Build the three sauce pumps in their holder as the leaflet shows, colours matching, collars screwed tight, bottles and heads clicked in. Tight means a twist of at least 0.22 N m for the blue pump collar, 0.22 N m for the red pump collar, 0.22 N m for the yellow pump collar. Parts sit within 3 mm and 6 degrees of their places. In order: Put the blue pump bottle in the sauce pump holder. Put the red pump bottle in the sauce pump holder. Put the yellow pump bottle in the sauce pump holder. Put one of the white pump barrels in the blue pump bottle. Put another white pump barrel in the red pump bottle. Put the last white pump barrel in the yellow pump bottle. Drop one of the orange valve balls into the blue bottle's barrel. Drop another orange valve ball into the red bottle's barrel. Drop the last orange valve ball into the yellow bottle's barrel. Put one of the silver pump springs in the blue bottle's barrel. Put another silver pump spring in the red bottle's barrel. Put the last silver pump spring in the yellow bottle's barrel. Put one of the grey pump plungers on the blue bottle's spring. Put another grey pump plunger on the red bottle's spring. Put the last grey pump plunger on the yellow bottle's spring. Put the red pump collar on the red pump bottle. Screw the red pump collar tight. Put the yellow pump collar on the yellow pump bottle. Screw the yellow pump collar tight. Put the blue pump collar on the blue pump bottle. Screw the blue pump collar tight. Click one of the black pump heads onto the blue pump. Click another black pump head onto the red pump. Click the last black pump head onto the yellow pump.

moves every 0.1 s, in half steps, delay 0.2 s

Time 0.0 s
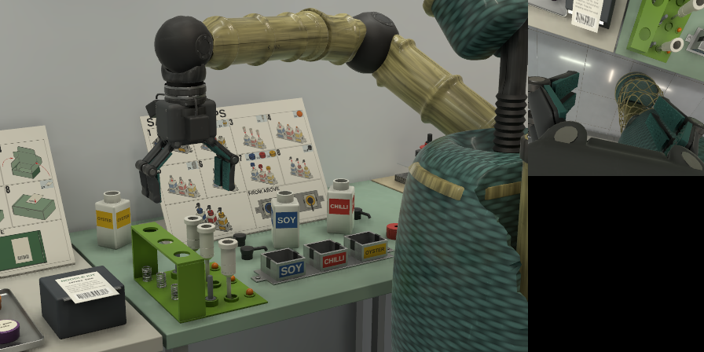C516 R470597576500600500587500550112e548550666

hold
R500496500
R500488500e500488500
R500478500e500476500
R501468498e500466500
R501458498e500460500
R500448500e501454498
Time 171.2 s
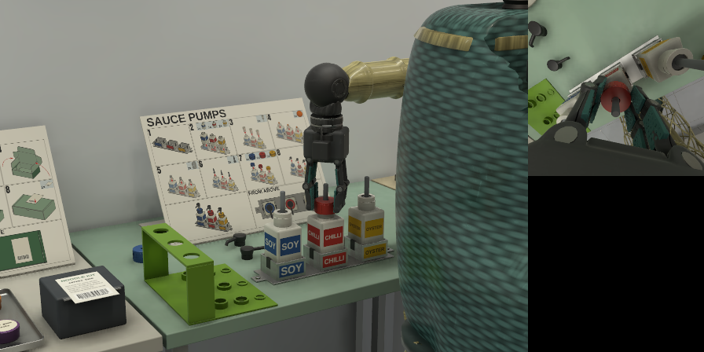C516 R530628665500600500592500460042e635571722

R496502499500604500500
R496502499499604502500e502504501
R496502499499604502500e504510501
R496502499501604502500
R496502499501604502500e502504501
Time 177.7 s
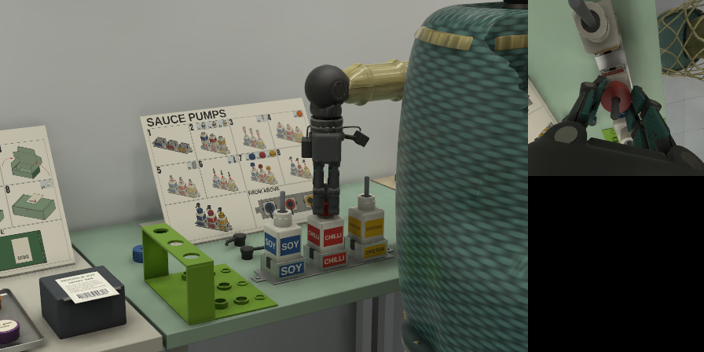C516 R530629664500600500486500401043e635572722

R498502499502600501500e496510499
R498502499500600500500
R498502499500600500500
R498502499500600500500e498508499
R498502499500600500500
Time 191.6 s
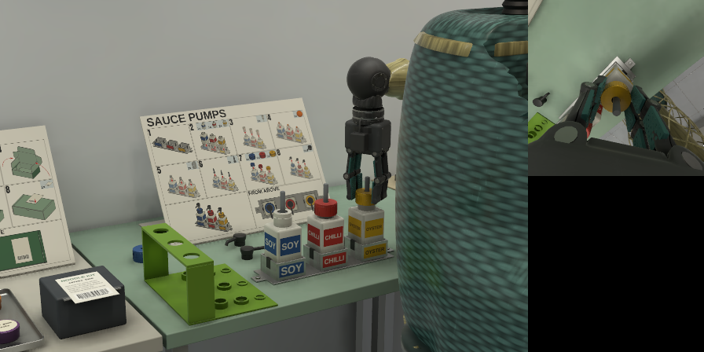C516 R551627677500600500585500447042e663577718

R497502497501602502497
R497502497501604502497e504508499
R497502497499604502500
R496502499499602502500e498504499
R496502499501602502500e498506499
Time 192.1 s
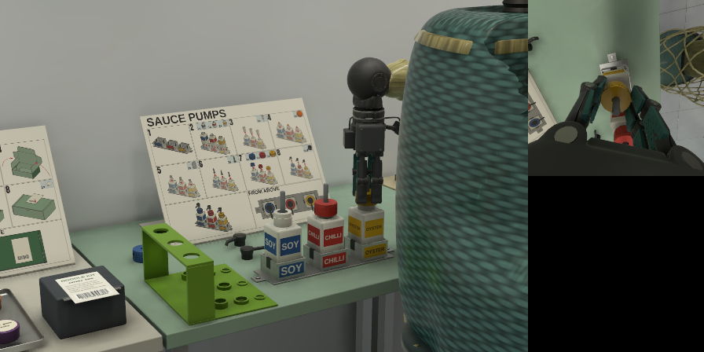C516 R551627677500600500494500400042e663578718

R496502499501602502500
R496502499500602500500e500508500
R496502499500604500500
R498502499499604502500e499508498
R498502499499602502500
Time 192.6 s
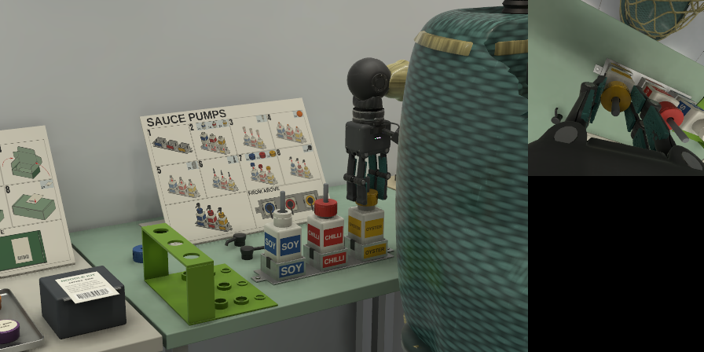C516 R551627677500600500420500440042e663579718

R498502499500602500500e498508499
R498502499500604500497
R498502499501604502497e501508498
R498502499502596501500
R498502499500560500500
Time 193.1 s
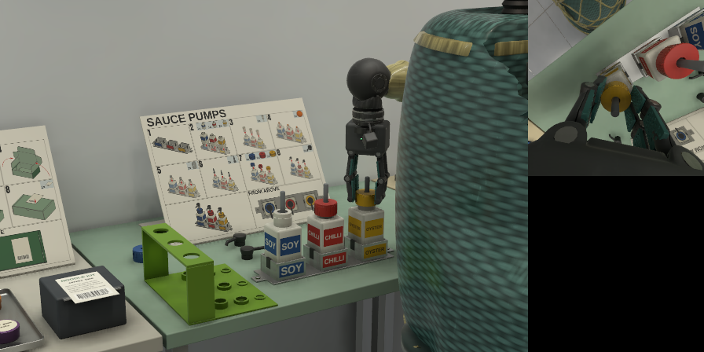C516 R551628677500600500409500542042e663580718

hold
hold
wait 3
R500502500500500500511
hold
hold
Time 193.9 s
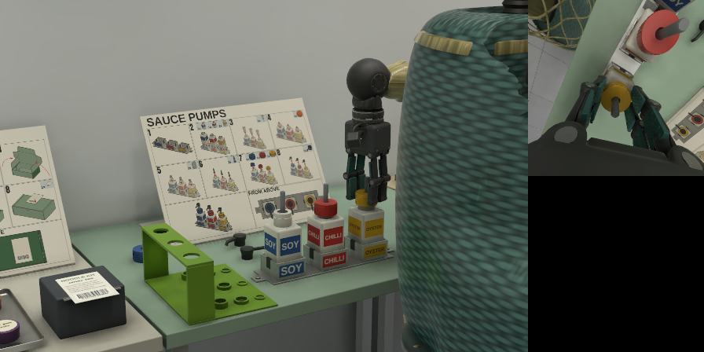C516 R551628677500600500430500571042e663581718

hold
R501500498500476500500e504508499
R499500498500434500500
R498500499500408500500e504498501
R500498500500400500500
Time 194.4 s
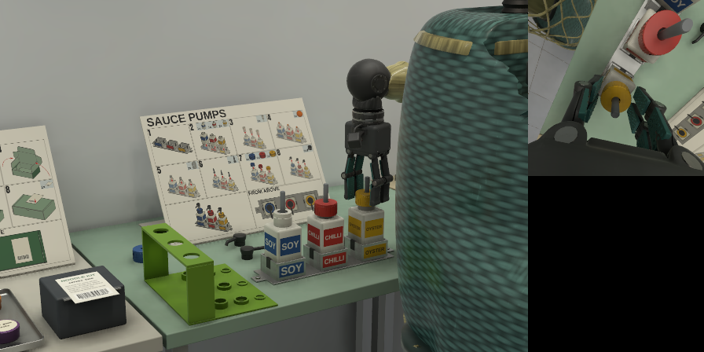C516 R551628677500600500425500566053e663582718

R500500500500398500500e504498501
R500500500500396500500
R498500499500398500500e502498501
R498498499500398500500
R501500498500398500500e500496500
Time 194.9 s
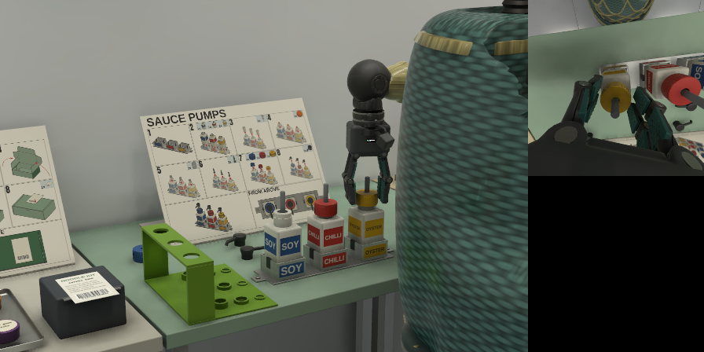C516 R551628677500600500402500479053e663580718

R500500500500398500500
R500498500500398500500e500498500
R498498499500398500500
R499500498500398500500e500498500
R498500499500398500500
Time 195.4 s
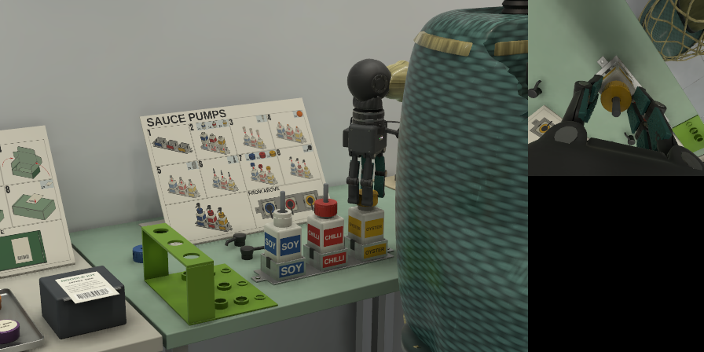C516 R551628677500600500462500407053e663579718

R500500500500398500500e500498500
R500500500500398500500
R500500500500398500500e498496499
R498498499502398501500e500500500
R499498498500398500500
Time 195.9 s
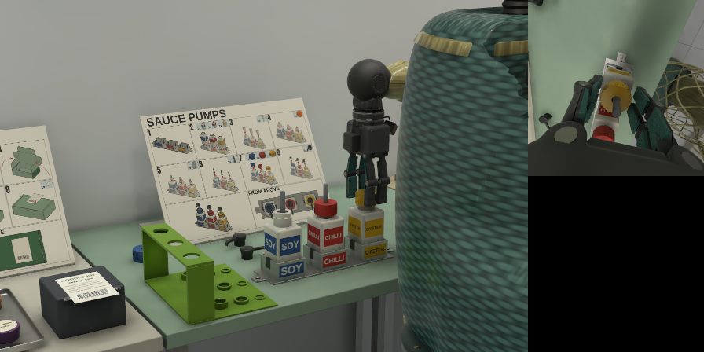C516 R551628677500600500547500412053e663578718

R501500498501398498500e496494501
R500500500501422498500
R500500500500462500500
hold
hold
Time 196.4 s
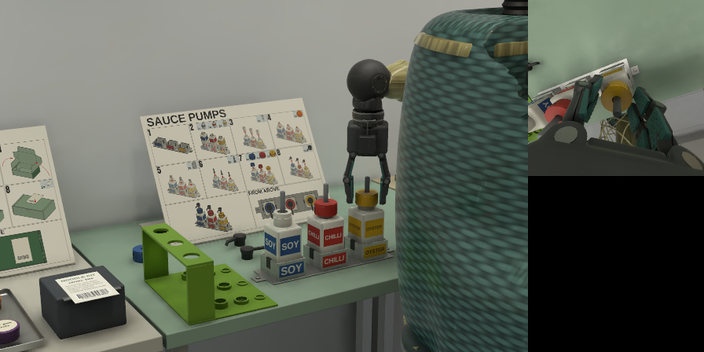C516 R551628676500600500600500492053e663577718

R498500499500502500486
hold
hold
hold
R498500499500508500500
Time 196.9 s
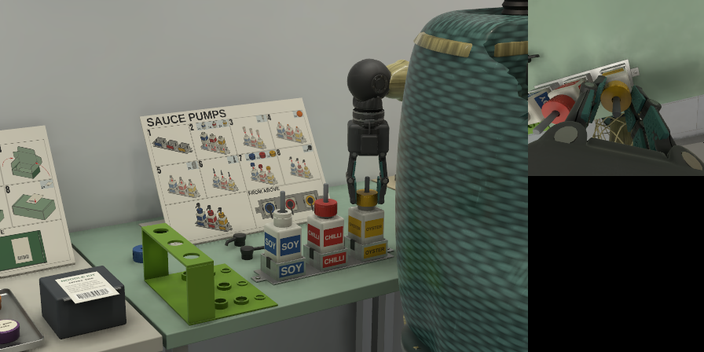C516 R551628677500600500600500496043e663576718

R498500499500544500496e498506499
R498500499500582500500
R498500499500598500500e500506500
R498500499500602500500
R498500499500602500500e502506501
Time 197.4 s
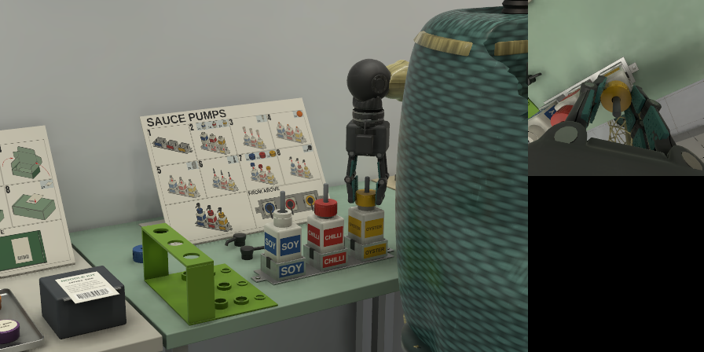C516 R551628677500600500596500473042e663577718

R498500499499602502500
R498500499501602502500e504510499
R501500498500602500500
R501500498500602500500e498504499
R501500498500604500500
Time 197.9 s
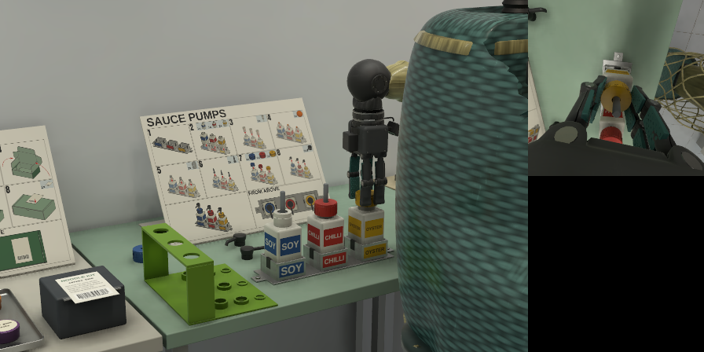C516 R551628677500600500523500403042e663579718

R499502498500602500500e502508501
R499502498500602500500
R499502498500602500500e500508500
R501502498500602500500
R501502498500602500500e502510499
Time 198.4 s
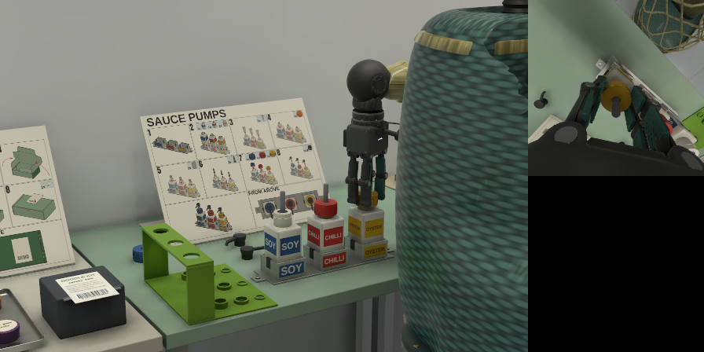C516 R551628677500600500440500420042e663579718

R499502498500602500500
R499502498500602500500e502508501
R499502498502602501500
R499502498502602501500e502510501
R499502498499596502500
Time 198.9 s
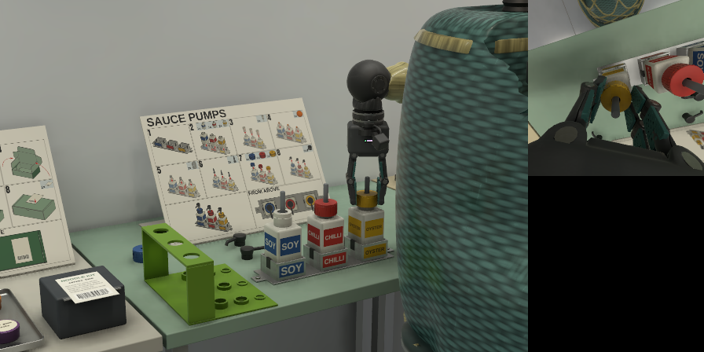C516 R551628677500600500400500504042e663581718

R499502498499560502500
hold
hold
hold
R499502498500500500510
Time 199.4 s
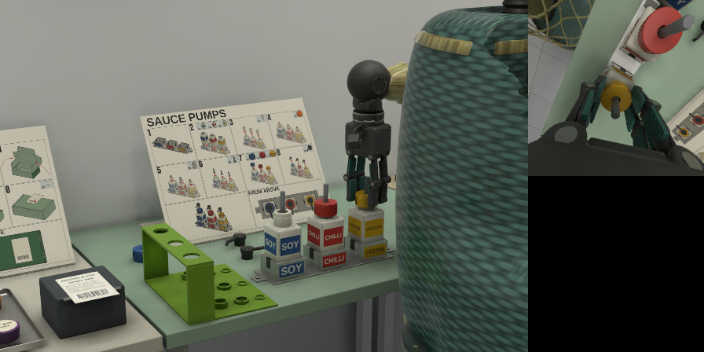C516 R551629677500600500430500571042e663582718

hold
R500500500
hold
R500500500499476502500
R499500498500436500500e504502501
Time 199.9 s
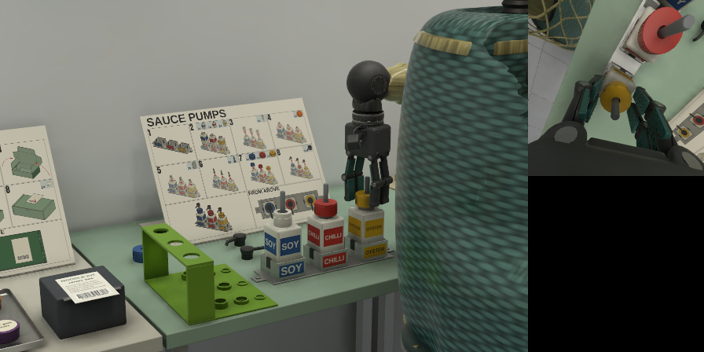C516 R551629677500600500430500571053e663582718

R501500498500410500500
R500500500500400500500e498494499
R500498500500400500500
R498498499500400500500e500500500
R498500499502400501500
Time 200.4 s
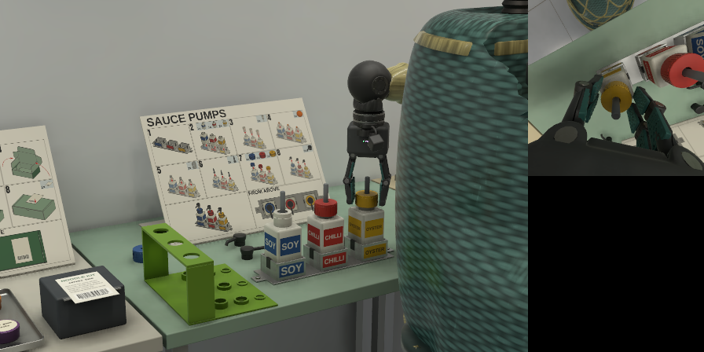C516 R551629677500600500400500510053e663581718

R498502499500400500500e500498500
R501500498501400498500
R501498498500400500500e500498500
R498498499500400500500
R500500500500400500500e502496501
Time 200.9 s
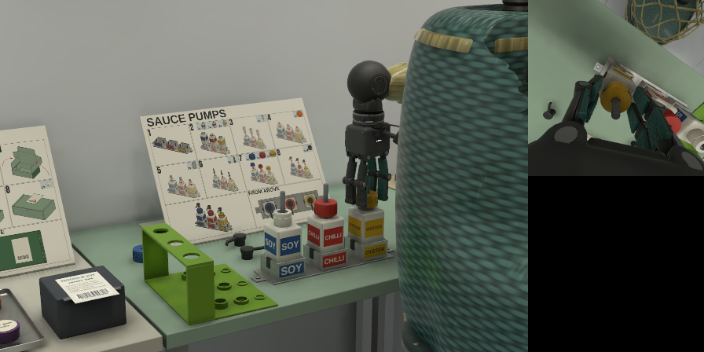C516 R551629677500600500428500431053e663580718

R500500500500400500500
R499500498500400500500e502500501
R498498499500400500500
R500500500501400498500e496494501
R500500500501400498500
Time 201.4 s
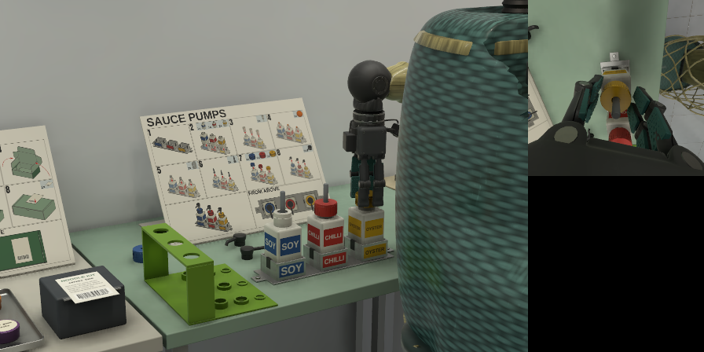C516 R551629676499600500524500403053e663579718

R498500499500398500500e500500500
R498498499500400500500
R500500500500400500500e498496499
R500500500500422500500
R501500498500464500500
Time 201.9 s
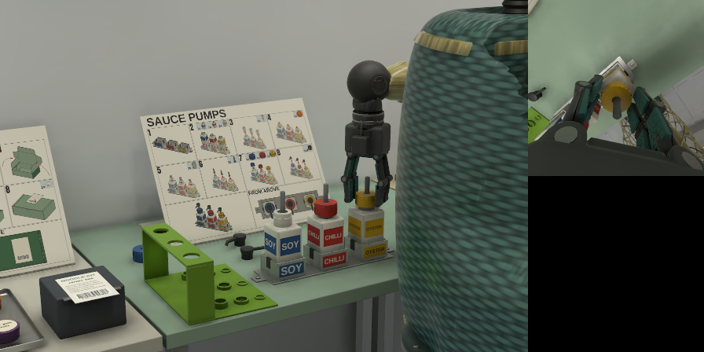C516 R551629677500600500593500464053e663577718

hold
hold
R498500499500500500487
hold
hold
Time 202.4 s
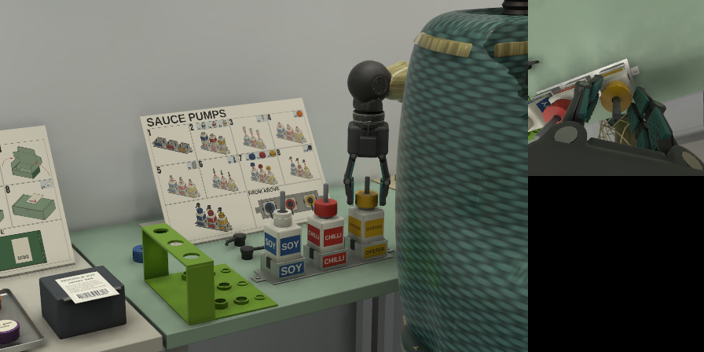C516 R551629677500600500599500489053e663577718

hold
R498500499500506500500
R498500499500542500496e500506500
R498500499500580500500
R500500500500596500500e498504499
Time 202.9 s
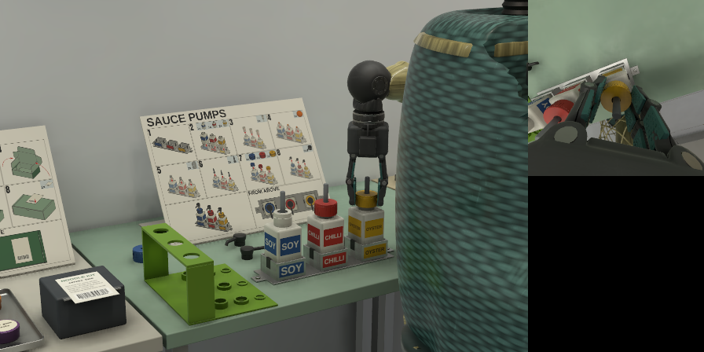C516 R551629677500600500599500483043e663577718

R500500500500600500500e502510499
R500500500500600500500
R500500500500600500500e498502499
R500500500500600500500
R500500500500600500500e498506499
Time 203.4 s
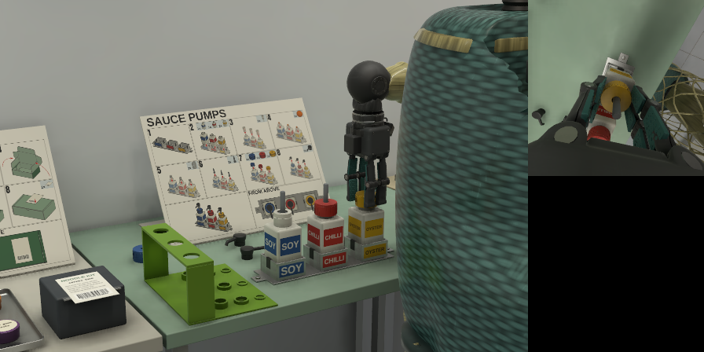C516 R551629677500600500547500412043e663578718

R500500500500600500500
R500500500500600500500e504510499
R501500498502598501500
R501500498502598501500e502506501
R501500498500600500500
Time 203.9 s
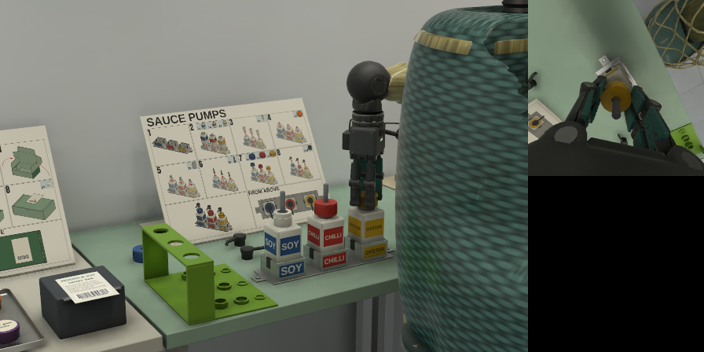C516 R551629677500600500455500411043e663580718

R501500498500600500500e500508500
R501500498500600500500
R501500498500600500500e500506500
R501500498500600500500
R501500498499600502500e503510497
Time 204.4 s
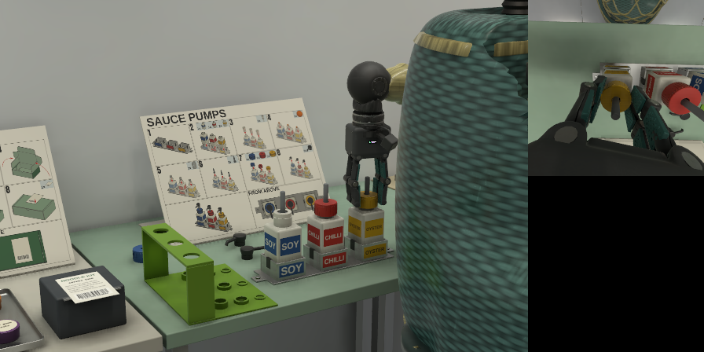C516 R551629677500600500401500484043e663581718

R501500498499600502500
R501500498500588500500
R502500501500552500500e498504499
R500500500500518500500
R500500500500506500505
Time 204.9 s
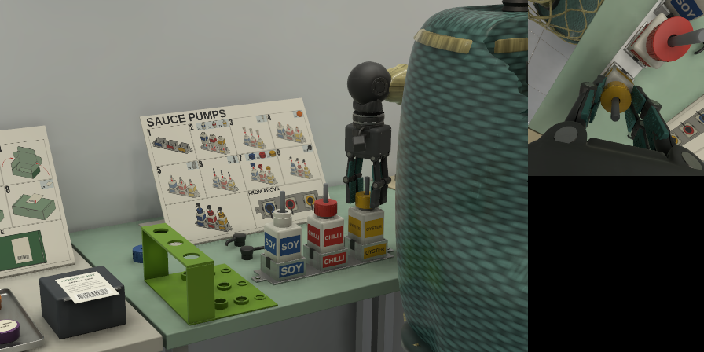C516 R551629677500600500423500563043e663582717

hold
hold
hold
R500500500500502500515
hold
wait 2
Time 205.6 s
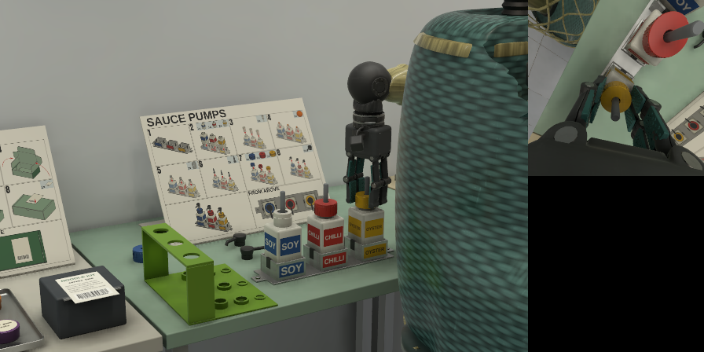C516 R551629677500600500425500566043e663583717

R498494499
R496478499500498500500
R490458497500492500500
R478436498500484500500e469472508
R461426497500476500500e451468511
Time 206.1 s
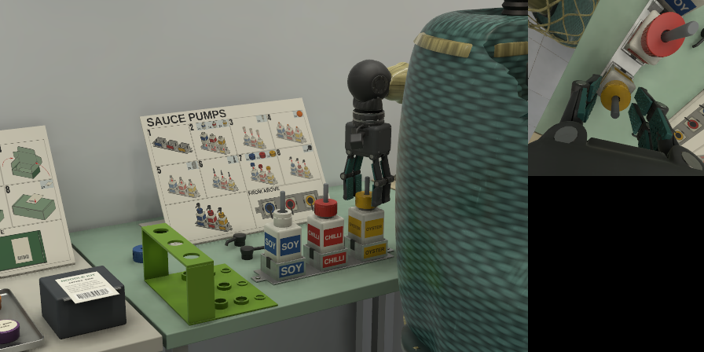C516 R551627677500600500425500566058e663581718

R447434497500466500500e442450513
R434454498501456498500e430438513
R420484498501446498500
R407510496500438500500
R402524499499434502500
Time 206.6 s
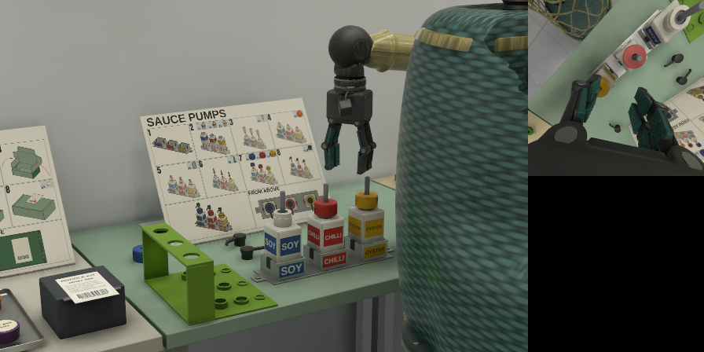C516 R542612677500600500412500547058e649569721

R403534497501434502500e407522496
R404536495502434501500e407526496
R404538495502434501500e407524490
R403540497499434502500
R403534497499434502503
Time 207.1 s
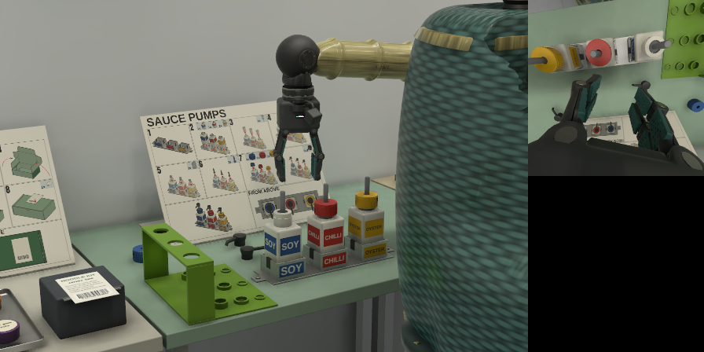C516 R516616676500600500401500489058e623571721

R404540495501434502500
R403536497501434502500e415518478
R403538497501434502500
R403538497501434502500
R403536497501434502500
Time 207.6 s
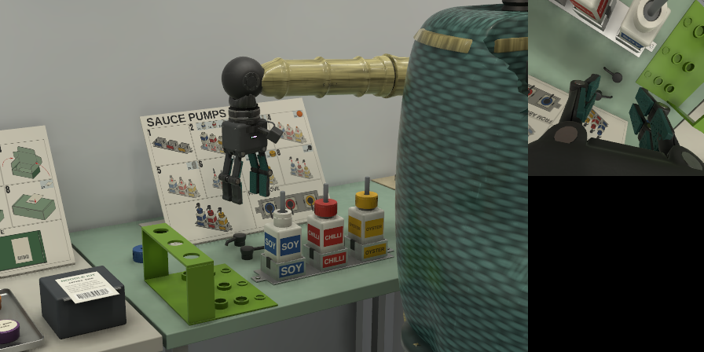C516 R487627676501600500431500428061e598576717

R403536497499434502500e417514464
R403536497502434501500e420516460
R405538498501436502500e417518455
R407538498501438502500
R413536498501440502500
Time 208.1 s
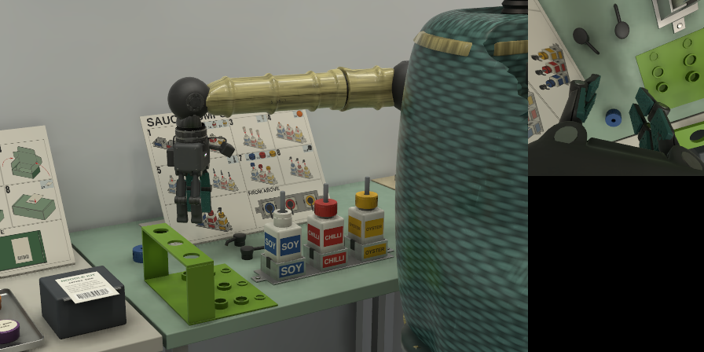C516 R463636675501600499481499402061e575579707

R428534498501450502500
R444530499501462502500
R461524499501472502500
R473516501501482502500
R487508501500490500500
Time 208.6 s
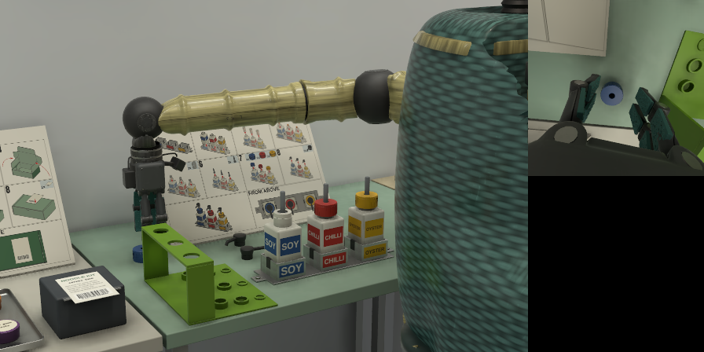C516 R438646675500600500537500407061e556582695

R496504501
hold
hold
hold
R504510499
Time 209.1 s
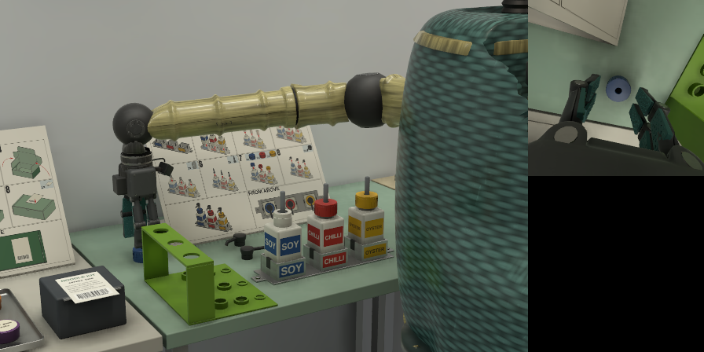C516 R434649675500600500545500411061e552582692

R509522498
R508526500
R504526501
R502522501
R500518500
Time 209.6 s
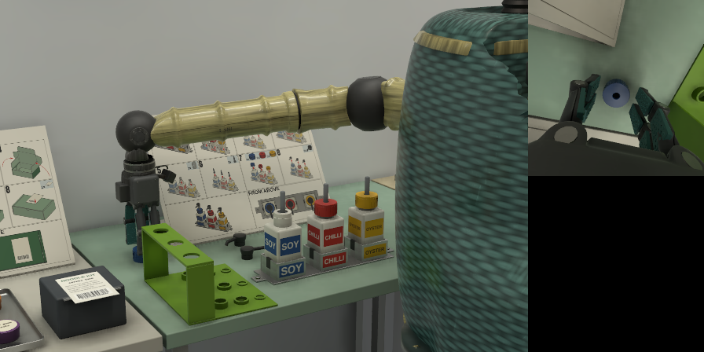C516 R436653675500600500545500411061e553584693

R500510500
R500504500
hold
R500500500500500500460
R500500500500500500460
R500500500500500500460
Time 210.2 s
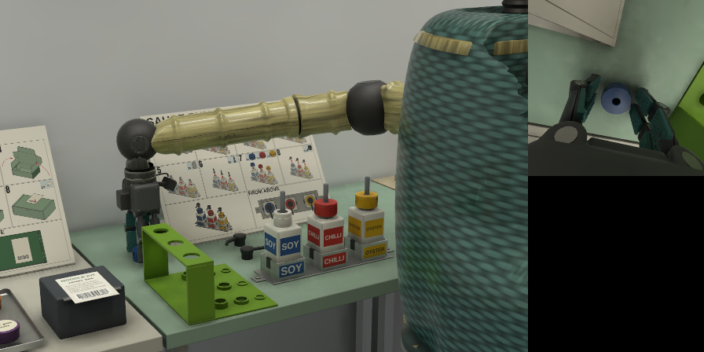C516 R436657675500600500545500411061e553586692

R501500498500500500460
R501498498500500500490
R500498500500500500490
R500500500500500500490
R500500500
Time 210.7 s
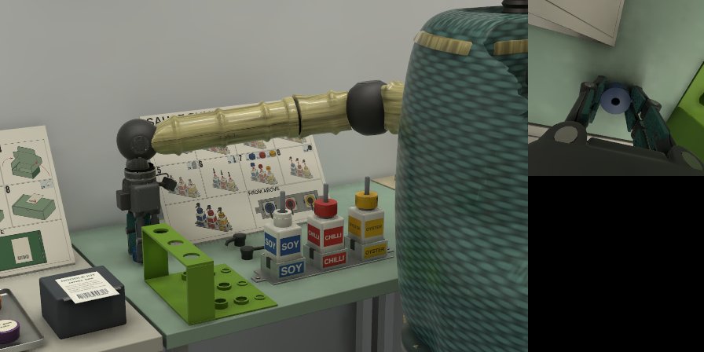C516 R436657675500600500545500411043e553586692

hold
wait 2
R507482496500490500500
R517464492500478500500
R532456488500460500500e530482525
R547458482500442500500e541480532
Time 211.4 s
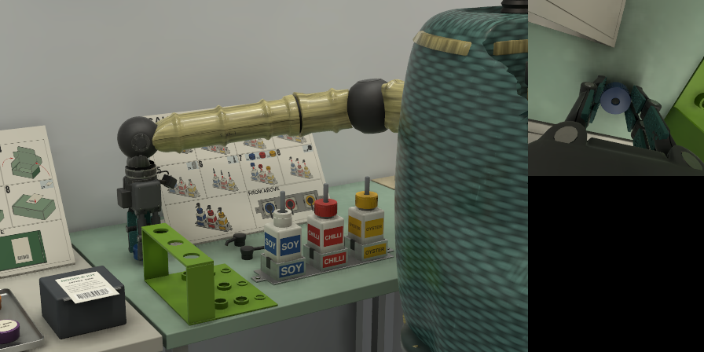C516 R437654674500600500550500413043e554586693

R554460480500432500500e541480532
R556462479499428498500
R556464479499426498500
R556466479499426498500
R557464477499426498500
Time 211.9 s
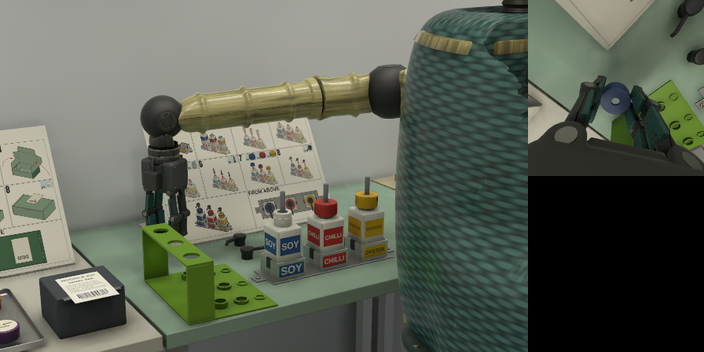C516 R450643669499600500590501456043e564580701

R557464477501426498500e541478524
R558464479501428498500e538484521
R558464479499428498500e536484519
R556462479499426498500e538476519
R557466477501426498500e536476519
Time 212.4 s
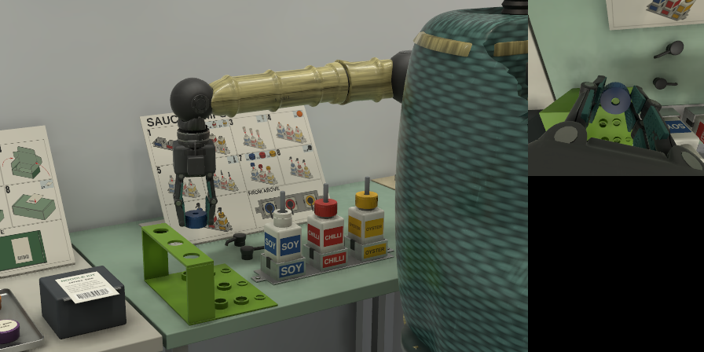C516 R466633663499600501597501523043e576573708

R557466477501426498500e536482519
R556462479499428498500e535482516
R556464479499428498500
R557466477501426498500
R556464479501426498500e534484512
